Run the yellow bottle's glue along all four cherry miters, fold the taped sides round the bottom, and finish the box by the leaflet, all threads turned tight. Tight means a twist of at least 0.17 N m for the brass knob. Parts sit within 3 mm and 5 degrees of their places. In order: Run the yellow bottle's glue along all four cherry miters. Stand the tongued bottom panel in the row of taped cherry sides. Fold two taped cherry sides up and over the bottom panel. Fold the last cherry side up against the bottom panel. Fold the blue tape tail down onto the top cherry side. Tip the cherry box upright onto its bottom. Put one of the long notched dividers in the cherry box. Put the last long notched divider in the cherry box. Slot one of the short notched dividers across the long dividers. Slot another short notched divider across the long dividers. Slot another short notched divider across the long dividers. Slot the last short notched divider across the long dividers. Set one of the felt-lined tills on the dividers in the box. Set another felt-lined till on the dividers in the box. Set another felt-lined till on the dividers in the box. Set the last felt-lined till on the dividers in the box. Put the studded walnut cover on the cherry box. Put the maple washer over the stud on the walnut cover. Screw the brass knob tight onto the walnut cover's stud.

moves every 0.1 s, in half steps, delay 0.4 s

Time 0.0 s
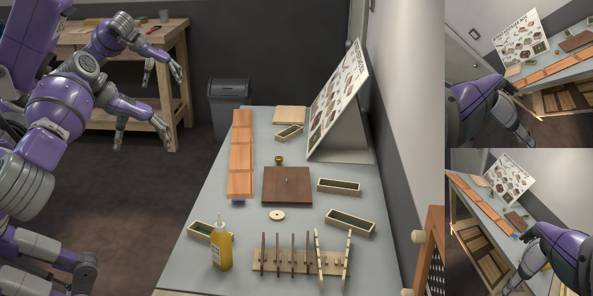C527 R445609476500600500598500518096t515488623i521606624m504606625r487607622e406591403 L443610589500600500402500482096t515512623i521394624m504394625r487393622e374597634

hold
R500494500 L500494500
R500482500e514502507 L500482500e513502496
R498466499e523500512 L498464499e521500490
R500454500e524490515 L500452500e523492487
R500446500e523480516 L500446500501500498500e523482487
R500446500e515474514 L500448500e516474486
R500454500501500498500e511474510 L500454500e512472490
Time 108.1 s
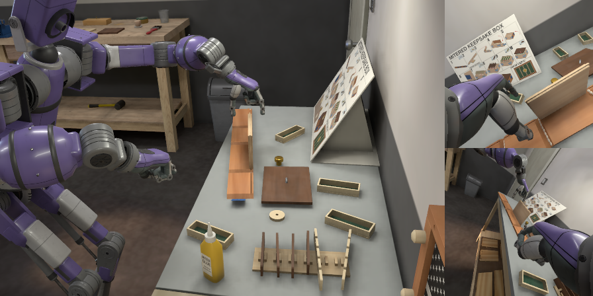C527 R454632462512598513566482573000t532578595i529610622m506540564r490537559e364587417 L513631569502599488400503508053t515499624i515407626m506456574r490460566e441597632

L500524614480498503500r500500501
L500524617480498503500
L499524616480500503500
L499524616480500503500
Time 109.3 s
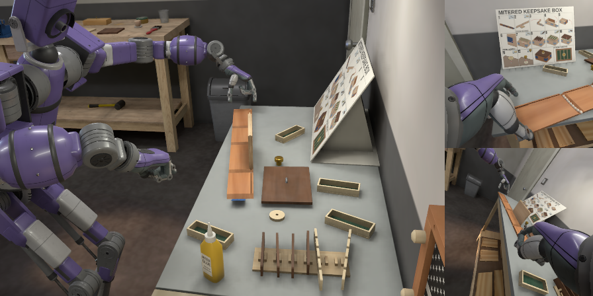C527 R454632462512598513566482573000t532578595i529610622m506540564r490537559e364587417 L511647637496587450400499507056t515502625i515405626m506456575r490460566e416598656

L500516500
L500530500
L500534500
L500528500
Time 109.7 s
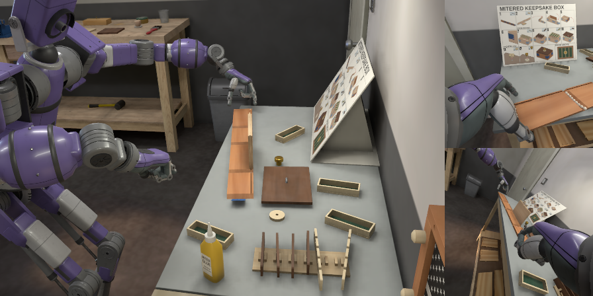C527 R454632462512598513566482573000t532578595i529610622m506540564r490537559e364587417 L511650637496586450400499507058t515503625i515404626m506456575r490460566e416599655

L501518498
L500506500
hold
Lt500499500i500502500
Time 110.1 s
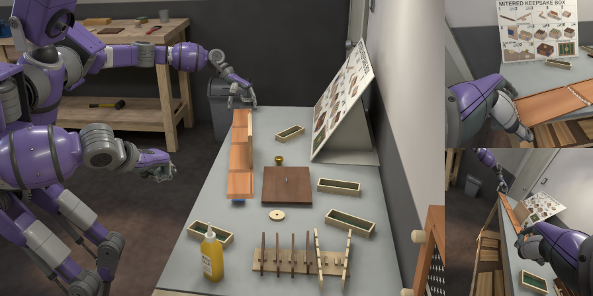C527 R454632462512598513566482573000t532578595i529610622m506540564r490537559e364587417 L511655638496586450400499507058t515503625i515404626m506456575r490460566e417601654

Lt500497500i499505500
hold
Lt500497500i500506500
Lt500497499i500506500
Lt500497499i500506500
Lt499496500i499506500
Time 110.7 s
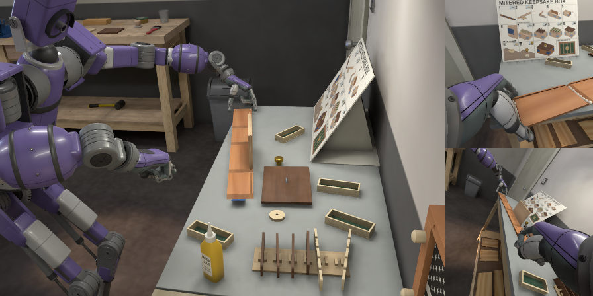C527 R454632462512598513566482573000t532578595i529610622m506540564r490537559e364587417 L511656637497586450400500507053t515500625i516407625m506456575r490460566e417602654

Lt500494500i499507500
Lt500494500i499507500
Lt500499500i499507500
Lt500498500i500505500m500500499
Lt500493501i500510501m500500498r500500498
Lt501487500i501513500m500500497r500500497
Li500514500m500500497
L498496499m500500497r500500497
L498460490505500503500t500489500m500500497r500500497
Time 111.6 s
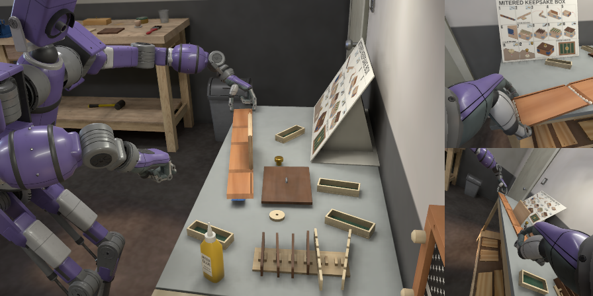C527 R454632462512598513566482573000t532578595i529610622m506540564r490537559e364587417 L511656637497586450400500507047t515495624i515411625m506456575r490460566e417602654

L497420480509500500500m500500497
L495396466512500499500m500500497r500500497
L495402453511500501500
L496406442509500500500t502488500m500500497r500499497
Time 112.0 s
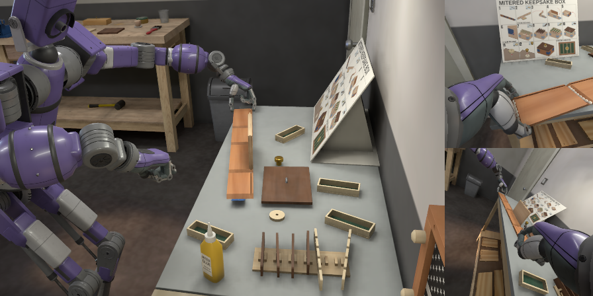C527 R454632462512598513566482573000t532578595i529610622m506540564r490537559e364587417 L511656637496586450400500507045t515494624i515412625m506456571r490460563e417602654

L495416435509500500500
L496422428509500500500
L496422419509502500500t500488500m500500497r500499498e522482489
L496430417507502499500e529486483
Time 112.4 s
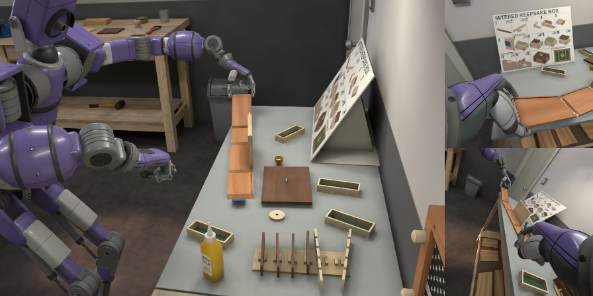C527 R454632462512598513566482573000t532578595i529610622m506540564r490537559e364587417 L510638631496590457400499506045t514494624i514412625m506456567r490460560e414594657

L493434413507500499500e533490479
L493442409507500499500m500499499r500499499
L494448407507502499500
L493452404507502499500
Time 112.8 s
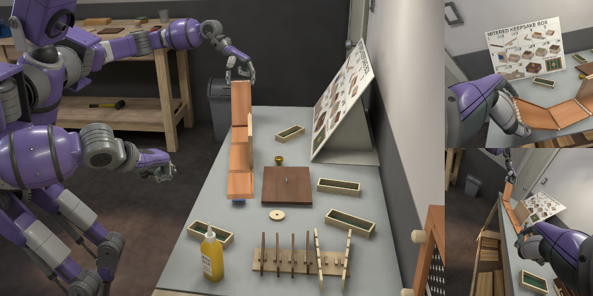C527 R454632462512598513566482573000t532578595i529610622m506540564r490537559e364587417 L510621617496593463400499506045t515494625i515412625m506456565r490459557e416591656

L492454402507500499500
L493462400507500499500
L492472397507500499500e555482441
L493482395506502501500e553480437
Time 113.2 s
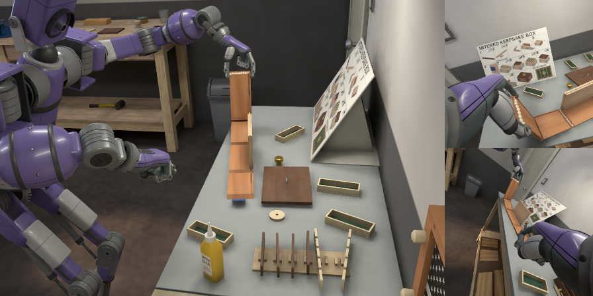C527 R454632462511598513566483573000t532578595i529610622m506540564r490537559e364587417 L509609598497595468400499506046t515494625i514412625m506455563r490457556e425589651

L491490394507502499500
L491498394507500499500
L491504390507500499500
L491514394507500499500
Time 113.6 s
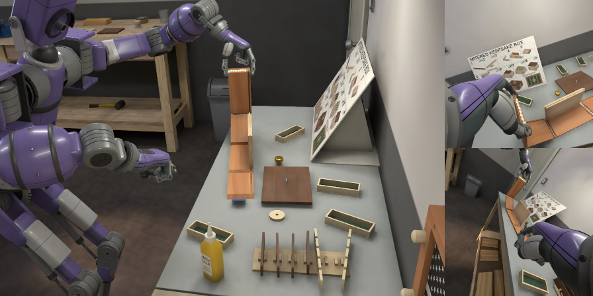C527 R454632462512598513566483573000t532578595i529610622m506540564r490537559e364587417 L507601577497597474400499506046t515494625i514412625m506455562r490457556e436587640

L492522397505500498500
L494530407504500500500
L494536416504502500500e520502436
L495536439504500500500
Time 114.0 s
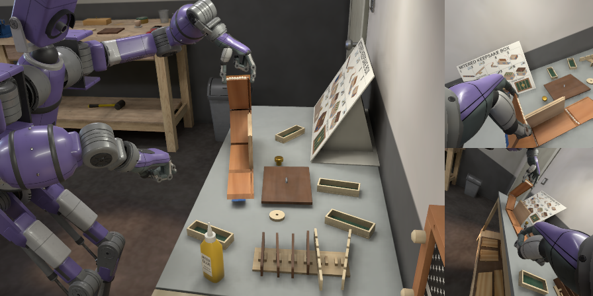C527 R454632462512598513566482573000t532578595i529610622m506540564r490537559e364587417 L506600555497598479400499506046t515494625i514412625m506455562r490457556e446584625

L496532455503500499500
L498532465503500499500t499488499i502513500
L498532470503500499500
L498538474504500500500
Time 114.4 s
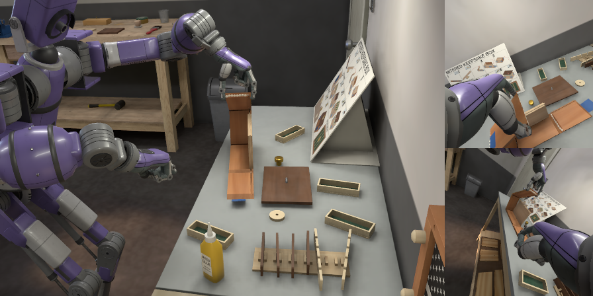C527 R454632462512598513566483573000t532578595i529610622m506540564r490537559e364587417 L505606535497599484400498506046t515494625i514412625m506455562r490457556e452585610

L498540479504502500500
L498540486503502499500
L499538493503500499500
L499534497503500499500
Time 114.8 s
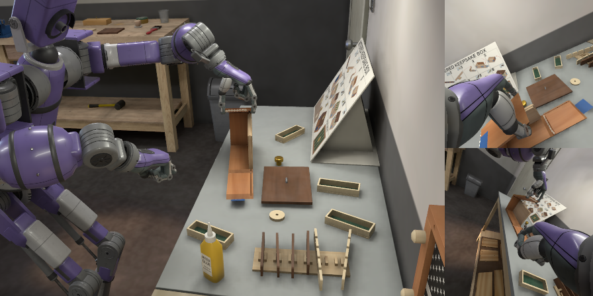C527 R454632462512598513566482573000t532578595i529610622m506540564r490537559e364587417 L504613527498599486400499506046t514494624i515412625m506455562r490457556e454587603

L499530497503500499500
L499528497503500499500
L501526498
L501516498502502501500
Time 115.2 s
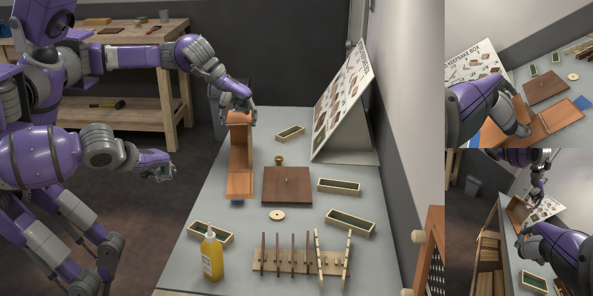C527 R454632462512598513566482573000t532578595i529610622m506540564r490537559e364587417 L504622523498599489400499506046t515494624i515412625m506455562r490457556e454591599

L500506500
hold
hold
L500500500500500500500
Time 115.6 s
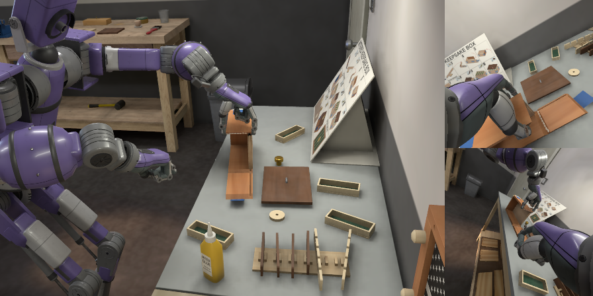C527 R454632462512598513566482573000t532578595i529610622m506540564r490537559e364587417 L504627523499600491400499506046t514495624i515412625m506455562r490457556e454594599

Re497512501
Re497520501
Re499526502
hold
Re501524503
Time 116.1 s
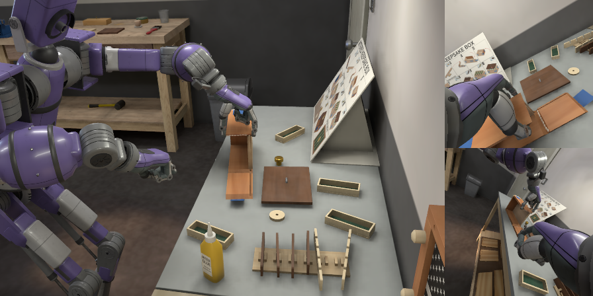C527 R454632462512598513566482573000t532578595i529610622m506540564r490537559e364587417 L504628523498600492400499506046t514495624i515413625m506455562r490457556e454594599

Re503530504
Re500536504
Re500532504
Re504534506
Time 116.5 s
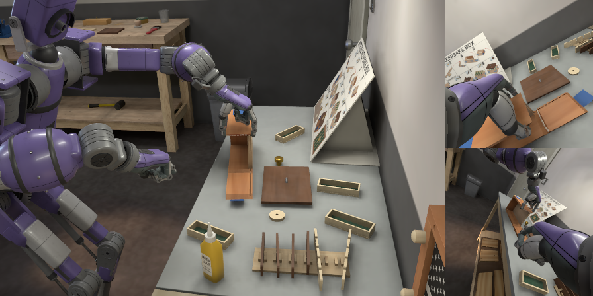C527 R454632462512598513566482573000t532578595i529610622m506540564r490537559e364592417 L504628523498600492400499506046t514495624i515413625m506455562r490457556e454594599

Re507536508
Re508542511
Re509548514 Lt501487500i501512500
Re507540513
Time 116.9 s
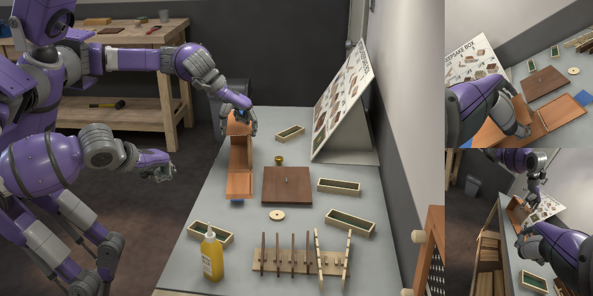C527 R454632462512598513566482573000t532578595i529610622m506540564r490537559e364598418 L504628523498600491400499506046t514495624i515413625m506455562r490457556e454594599

hold
R500500500
L500502500
hold
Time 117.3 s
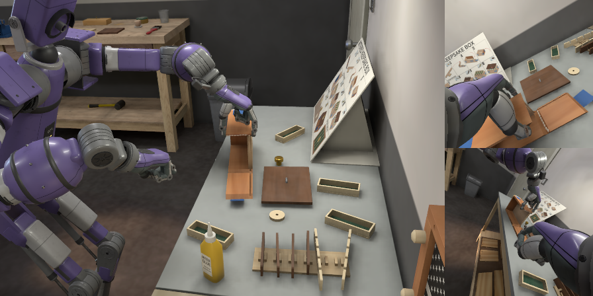C527 R454632462512598513566482573000t532578595i529610622m506540564r490537559e365607420 L504628523498600491400499506046t514495624i515413625m506455562r490457556e454594599

hold
R513506502512508506500 L500502500
R526510502525516513500 L500504500t500491500i500509500
R532514503529518517500 Lt500497500i500503500
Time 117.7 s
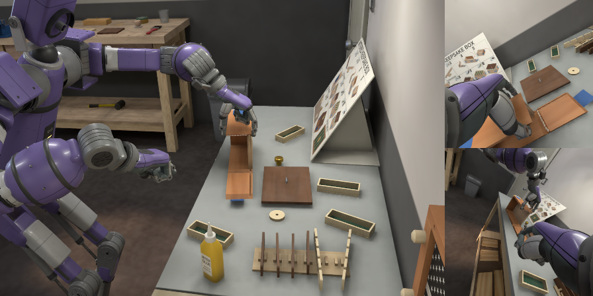C527 R454632462512598513566482573000t532578595i529610622m506540564r490537559e366609421 L504628523498600491400499506046t515495624i516413625m506455562r490457556e454594599

R532514503528518516500 L500498500t500501500i500499500
R531514505528518515500 L500476500t500501500i500499500
R529514504528520515500 L500452491e504470488
R529514504530520516500 L497456453498500499500e506466458
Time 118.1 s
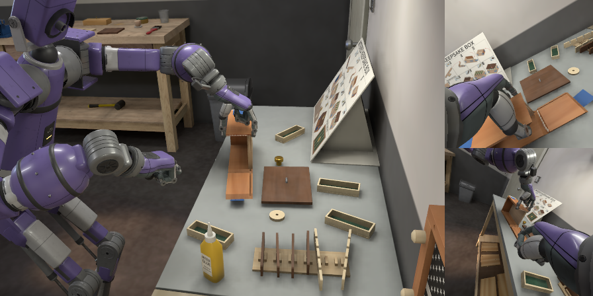C527 R458633463506596526573478564000t532578595i529610622m506540564r490537559e369613423 L504628523498600491400499506046t515495624i515412625m506455562r490457556e454594599

R529514504528518515500 L492478415497500501500t500503500i500496500m500501502r500501502
R530516502530518516500 L490500393497500501500t500504500i500495500m500501506r500501505
R530516502529520517500 L491514394496500500500i500496500r500501506
R529516504528520516500 L493548422m500500506r500501505
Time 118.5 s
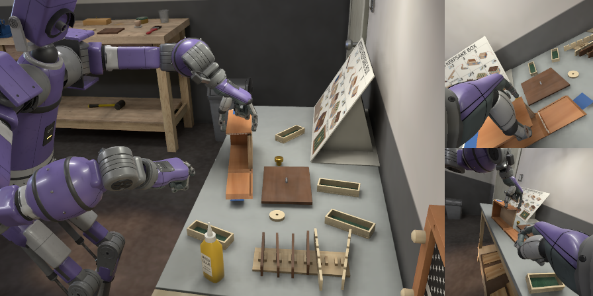C527 R463636464500590543583476551000t532578595i529610622m506540564r490537559e373616425 L504622521498600491400499506048t515496624i515411625m506455562r490457556e454591598

R529514506528518515500 L495582448496500498500m500500506r500501505
R529514506528518515500 L498602465496500500500m500500505r500501504e490550477
R529516504528520516500 L498602470496500500500m500500504r500501503e488550480
R528516503528520516500 L498584481e489540487
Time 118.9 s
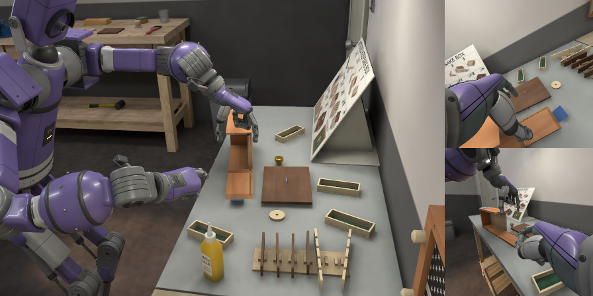C527 R469639466496579561592478534000t532578595i529610622m506540564r490537559e377620429 L503623500497599489400498507053t515500624i515407625m506456568r490458561e455589580

R527516505528518515500 L498562490r500500501e492530494
R527516505528518515500 L499534497
R528518507528520515500 L500512500
R529516506528520515500
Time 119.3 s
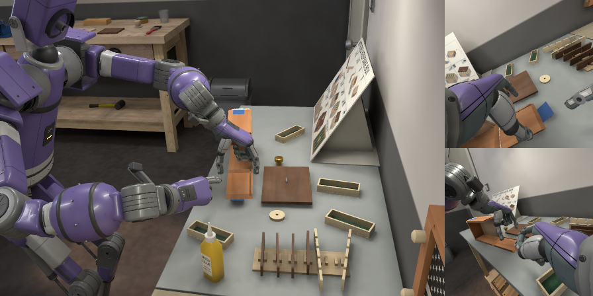C527 R476641468497564577597484517000t532578595i529610622m506540564r490537559e381624432 L502643493497599487400498506054t515500624i515407625m506456574r490460565e452598573

R526516507528518516500
R516508504517512511500
hold
R500500500
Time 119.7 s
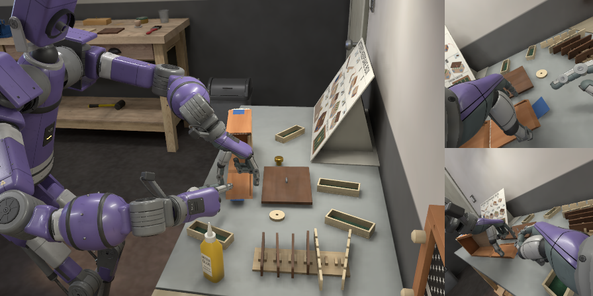C527 R482644469502547588600494501000t532578595i529610622m506540564r490537559e383628436 L502650492498599487400499506054t515500624i515407625m506456574r490460566e451602571

hold
L500502500
L500516500
L500530500500502500500
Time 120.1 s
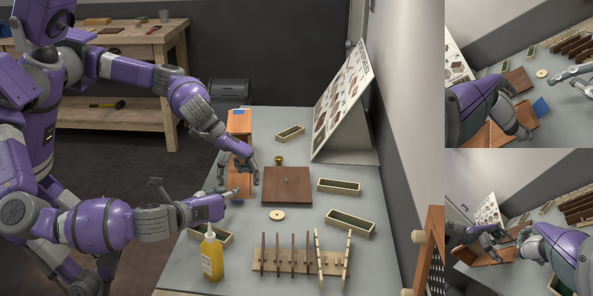C527 R485645470506538592600501493000t532578595i529610622m506540564r490537559e384631438 L502650492498599487400499506054t515500624i515407625m506456574r490460566e451602571

L500534500
L500528500
L498516499
L498506499
hold
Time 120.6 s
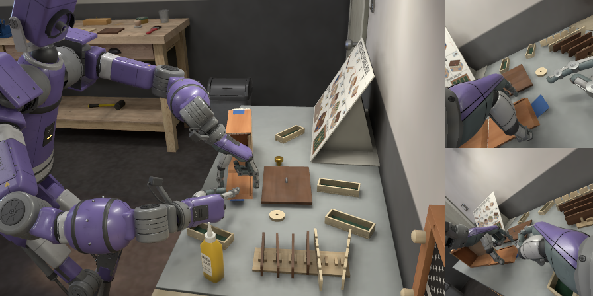C527 R485645470506538592600501493000t532578595i529610622m506540564r490537559e384631438 L502653492498599487400498507054t515500624i515407625m506456574r490460566e451604571

Lt501495500i500504500
Lt501493500i500506500
Lt500493500i500506500
Lt500493500i500507500
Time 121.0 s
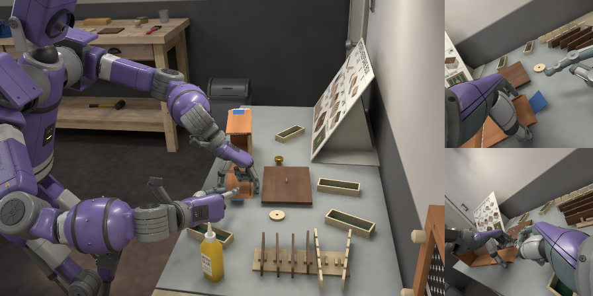C527 R485645470506538592600501493000t532578595i529610622m506540564r490537559e384631438 L502656492498599487400499507054t515500624i515406625m506456574r490460566e450606571

Lt500497500i500503500
Lt500493501i500507501m500500499r500500499
Lt500489500i500512500m500500497r500500497
Lt500487500i500514500
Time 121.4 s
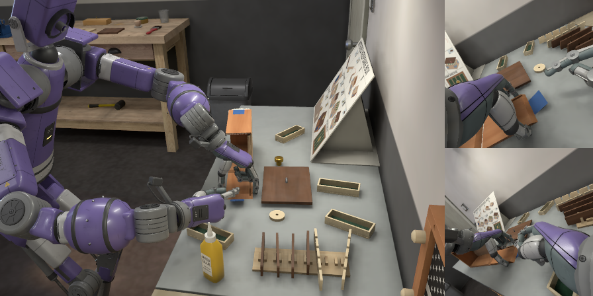C527 R485645470506538592600501493000t532578595i529610622m506540564r490537559e384631438 L502656492498599487400499507047t515495624i515410625m506456574r490460566e450606571

L502498501m500500497r500500497
L502484505497500501500i501513500m500500497r500500497
L502466510493500501500m500500497
L502454514493500501500m500500497r500500497
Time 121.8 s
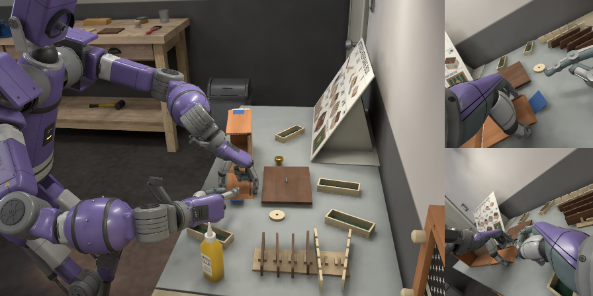C527 R485645470506538592600501493000t532578595i529610622m506540564r490537559e384631438 L502656492498599487400499507045t515494624i515411625m506456572r490460564e450606571

L501456516493500501500
L501458521493498501500m500500497r500499497e510482528
L502460523493500501500e509480534
L504460527495500502500
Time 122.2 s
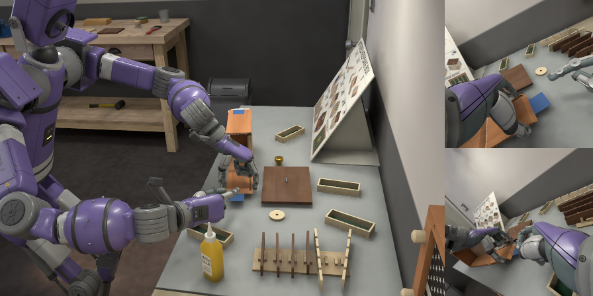C527 R485645470506538592600501493000t532578595i529610622m506540564r490537559e384631438 L502652493498599484400499508045t515494624i515412625m507456569r490460561e451605573

R499502506 L503466529495500502500t501487500m500500497r500499498
R503506538 L503468533493500501500
R505512573501500498500 L501472532
R506516593 L502482521497500501500
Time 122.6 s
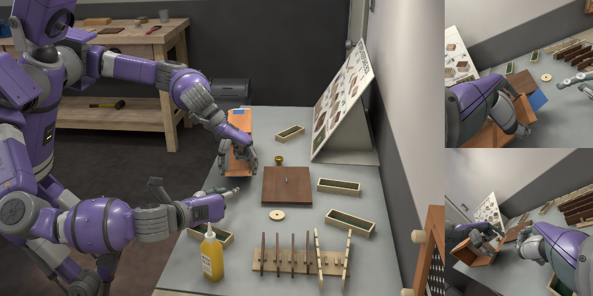C527 R485645470506538592600501493000t532578595i529610622m506540564r490537559e384631438 L502643497497598479400499507045t515494624i515412625m507456566r490459558e453602580

R506516593e503518515
R505512590 L500500500
R505508586
R503498569
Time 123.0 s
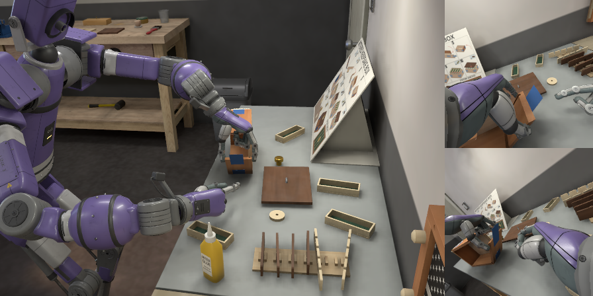C527 R485647480506537593600500493000t532578595i529610622m506540564r490537559e384633440 L503636504497597475400499507045t515493624i515412625m507456563r490458556e454600588

R503488542
R502488519
hold
hold
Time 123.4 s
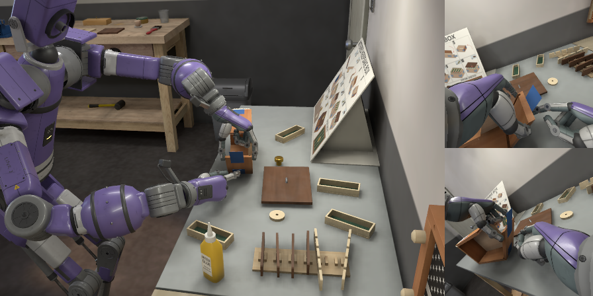C527 R486649499506537593600500494000t532578595i529610622m506540564r490537559e385636443 L503636504497597474400499507045t515493624i515412625m507456563r490458556e454600589

Lt501491500i500510500m500499500r500499500
R500500500 Lt500497500i500503500
Lt500501500i500499500m500501500r500501500
Lt500501500i500499500m500501500r500501500
Lt500502500i500498500
Lt500502500i500498500
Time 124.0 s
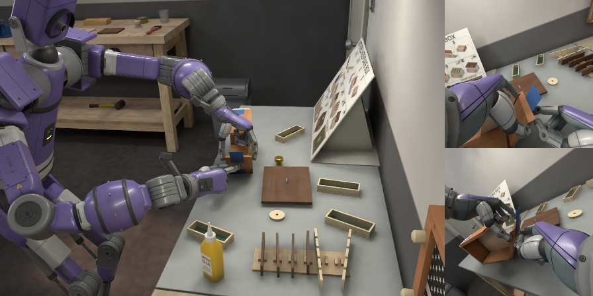C527 R486647503506537593600500493000t532578595i529610622m506540564r490537559e386636444 L503636504497597474400499507047t515494624i515410625m507455563r490457556e454600589

Lt500506500i500494500m500500502r500500502
Lt500508500i500493500m500500506r500501505
Li500495500m500501507r500501506
Lm500501507r500501506
L500494500m500500505r500501505
L500466500m500499504
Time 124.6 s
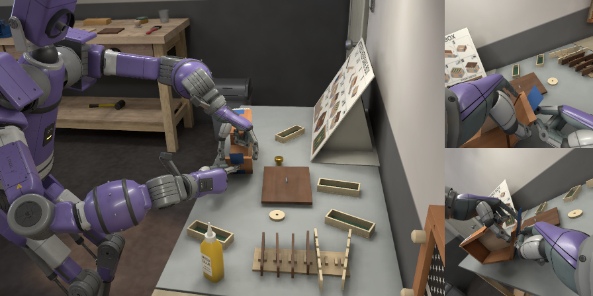C527 R486647503506537593600500493000t532578595i529610622m506540564r490537559e386636444 L503636504497597475400499507050t515497624i515407625m507456563r490458556e454600589

R500498500 L500434500r500500502
R501490507 L499418502e506454496
R502482514496500503500 L500420509r500500501e504454505
R502476517495502506500 L504442540496500500500e502476535
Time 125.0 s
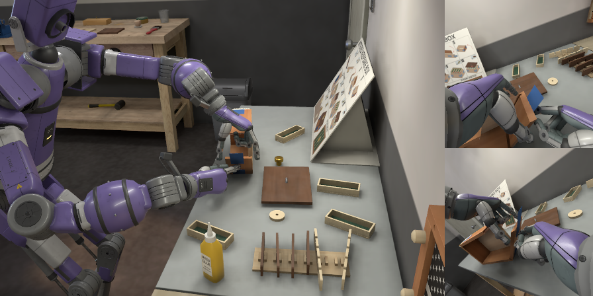C527 R486647503506537593600500493000t532578595i529610622m506540564r490537559e386636444 L503636504497597475400499507059t515504624i515402625m507457572r490460564e454600589

R501476516494504508500 L506472575493500501500e497498575
R502474519492506512500 L509494597493500501500e491510596
R501476521491508513500 L509504601493500501500e484514597
R500476518490508515500 L509506601493500501500
